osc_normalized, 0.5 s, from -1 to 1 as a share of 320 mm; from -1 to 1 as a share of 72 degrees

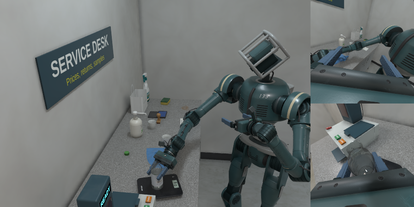R 741 -85 112, 88 18 -45, 20 -98 0, 56. L 379 85 372, -23 -97 -10, -97 23 -4, 110. Camera 1342 832 958, -52 -76 -39, -82 58 -4

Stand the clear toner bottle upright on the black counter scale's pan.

[0.001, 0.000, -0.022, 0.000, 0.000, 0.000, 0.14, 0.000, 0.000, 0.000, 0.000, 0.000, 0.000, -1.00]
